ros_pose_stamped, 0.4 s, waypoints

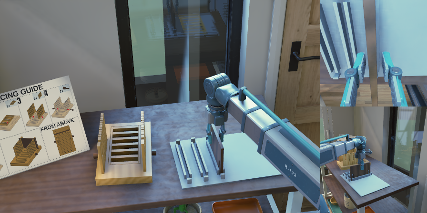R 282 -550 106, 0 0 -100, -100 -4 0, 27. Base. Camera 591 770 1208, -7 -81 -58, -99 12 -4
pose: {position: {x: 0.2818, y: -0.5496, z: 0.1059}, orientation: {x: -0.720, y: 0.694, z: -0.002, w: 0.001}}
gripper: {position: 0.0274}
base: {forward: 0.0000, left: 0.0000, turn_left: 0.000}

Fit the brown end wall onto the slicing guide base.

pose: {position: {x: 0.2823, y: -0.5488, z: 0.1059}, orientation: {x: -0.720, y: 0.694, z: -0.002, w: 0.001}}
gripper: {position: 0.0016}
